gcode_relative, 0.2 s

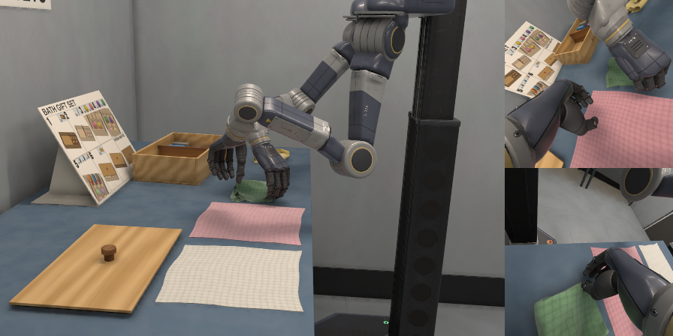R 327 130 28, 3 -9 -100, -74 67 -9, 12, tips 14 35 123, 21 60 125, 4 63 125, -13 62 122, -29 66 110. L 428 266 107, -6 -5 -100, -61 79 0, 29, tips 15 -26 124, 21 -70 125, 4 -71 125, -12 -71 122, -27 -74 109. Base. Camera 262 1563 475, 9 -96 -26, -100 -10 2

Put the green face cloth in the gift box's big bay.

T1 G91 G1 X0.0 Y0.0 Z1.4 A0.0 B0.0 C0.0 S24.5
T1 M100 (index) -0.6 1.6 -0.7
T1 M100 (ring) 0.0 0.9 0.1
T2 G91 G1 X1.2 Y-3.1 Z0.2 A0.0 B0.2 C-1.8 S32.0
T2 M100 (thumb) -0.3 2.9 0.8
